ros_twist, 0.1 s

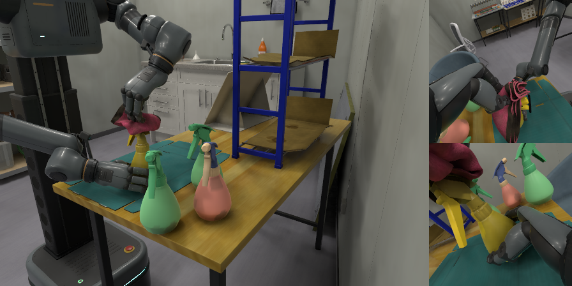R 508 -27 43, 12 93 -34, 99 -12 1, 77, tips 17 0 124, 28 91 124, 6 96 124, -17 92 121. L 507 -54 217, -34 3 -94, -14 99 8, 2, tips 24 -29 123, 24 -50 125, 6 -45 123, -12 -43 118. Base. Camera 1148 -535 413, -58 75 -34, 79 61 -1

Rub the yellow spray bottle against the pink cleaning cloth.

right_twist: {linear: {x: 0.000, y: 0.000, z: 0.000}, angular: {x: 0.00, y: 0.00, z: 0.00}}
right_gripper: {position: 0.062}
right_thumb: {thumb_x: 0.000, thumb_y: 0.000, thumb_z: 0.000}
right_index: {index_x: 0.000, index_y: 0.000, index_z: 0.000}
right_middle: {middle_x: 0.000, middle_y: 0.000, middle_z: 0.000}
right_ring: {ring_x: 0.000, ring_y: 0.000, ring_z: 0.000}
left_twist: {linear: {x: 0.000, y: 0.000, z: 0.000}, angular: {x: 0.00, y: 0.00, z: 0.00}}
left_gripper: {position: 0.000}
left_thumb: {thumb_x: 0.000, thumb_y: 0.000, thumb_z: 0.000}
left_index: {index_x: 0.000, index_y: 0.000, index_z: 0.000}
left_middle: {middle_x: 0.000, middle_y: 0.000, middle_z: 0.000}
left_ring: {ring_x: 0.000, ring_y: 0.000, ring_z: 0.000}
cmd_vel: {linear: {x: 0.000, y: 0.000}, angular: {z: 0.00}}
